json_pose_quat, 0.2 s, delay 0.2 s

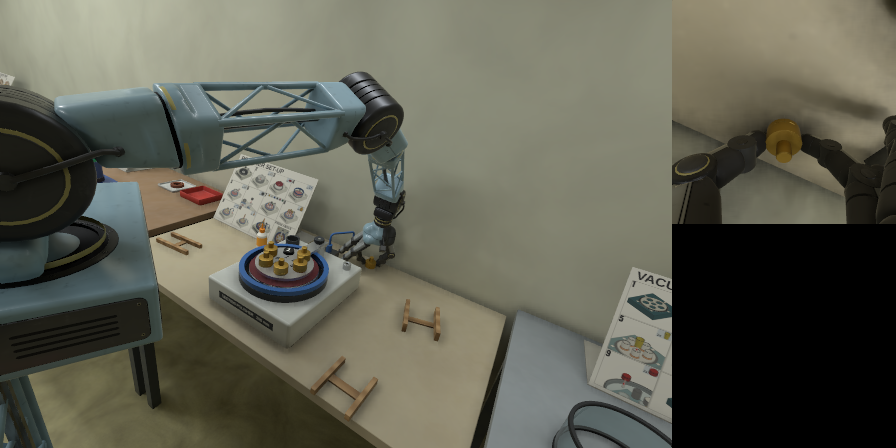R 886 339 26, 9 19 -98, -85 53 3, 33, tips 0 -30 175, 30 111 168, 0 26 177, -30 111 168. Base. Camera 162 -456 630, 52 75 -41, 85 -51 13
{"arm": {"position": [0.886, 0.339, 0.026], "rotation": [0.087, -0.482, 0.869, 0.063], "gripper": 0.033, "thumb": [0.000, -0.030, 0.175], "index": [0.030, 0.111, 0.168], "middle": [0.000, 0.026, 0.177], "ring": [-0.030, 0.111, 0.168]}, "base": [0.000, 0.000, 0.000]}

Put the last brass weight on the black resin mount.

{"arm": {"position": [0.869, 0.327, 0.095], "rotation": [0.092, -0.418, 0.902, 0.057], "gripper": 0.018, "thumb": [0.000, -0.009, 0.169], "index": [0.030, 0.098, 0.176], "middle": [0.000, -0.002, 0.166], "ring": [-0.030, 0.099, 0.175]}}
